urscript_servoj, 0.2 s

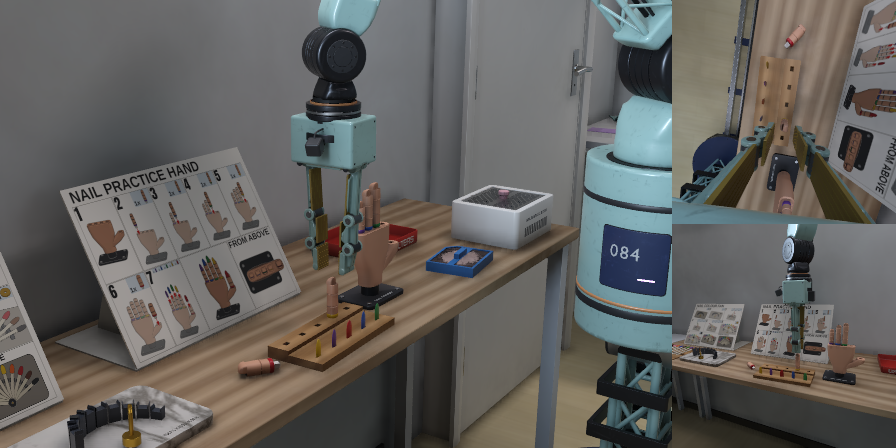R joints 35 40 121 0 19 -39, 559 -375 128, 0 0 -100, 6 -100 0, 38. Torso joints 161. Camera 1794 504 623, -78 -55 -28, -58 82 0
servoj([0.6174, 0.7010, 2.1102, 0.0035, 0.3322, -0.6798])
rq_move(200)
set_torso([0.161])

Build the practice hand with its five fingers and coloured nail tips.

servoj([0.6174, 0.7144, 2.1114, 0.0041, 0.3175, -0.6805])
